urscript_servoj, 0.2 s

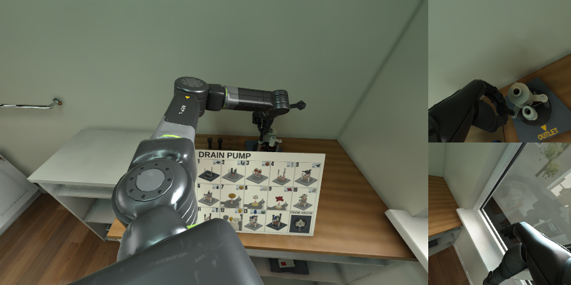R joints 107 49 -65 108 -100 103 -125, 443 -211 1308, 0 0 -100, 100 0 0, 96, tips 15 -12 123, 21 106 124, 4 106 125, -13 107 122, -28 104 102. L joints 92 67 -102 82 54 -78 94, 500 557 1014, 2 -1 -100, -32 -95 0, 18, tips 15 -28 124, 24 -62 126, 6 -61 125, -10 -43 56, -22 -41 51. Torso joints 385. Base. Head 65 41. Camera 28 78 1486, 32 69 -65, 91 -42 0
servoj([1.8702, 0.8551, -1.1427, 1.8841, -1.7400, 1.7909, -2.1801]) # right
rq_move(0) # right
set_thumb([0.015, -0.012, 0.123]) # right
set_index([0.021, 0.106, 0.124]) # right
set_middle([0.004, 0.106, 0.125]) # right
set_ring([-0.013, 0.107, 0.122]) # right
set_little([-0.028, 0.104, 0.102]) # right
servoj([1.5982, 1.1728, -1.7884, 1.4287, 0.9495, -1.3593, 1.6365]) # left
rq_move(206) # left
set_thumb([0.015, -0.028, 0.124]) # left
set_index([0.024, -0.062, 0.126]) # left
set_middle([0.006, -0.061, 0.125]) # left
set_ring([-0.010, -0.043, 0.056]) # left
set_little([-0.022, -0.041, 0.051]) # left
set_torso([0.385])
set_base([0.000, 0.000, 0.0000])
set_head([1.1362, 0.7115])

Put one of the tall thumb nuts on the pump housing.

servoj([1.5882, 1.1687, -1.7895, 1.4247, 0.9463, -1.3506, 1.6434]) # left
rq_move(245) # left
set_thumb([0.017, -0.041, 0.121]) # left
set_index([0.022, -0.053, 0.123]) # left
set_middle([0.006, -0.058, 0.124]) # left
set_ring([-0.010, -0.042, 0.056]) # left
set_little([-0.021, -0.041, 0.052]) # left
set_base([0.000, 0.000, 0.0001])
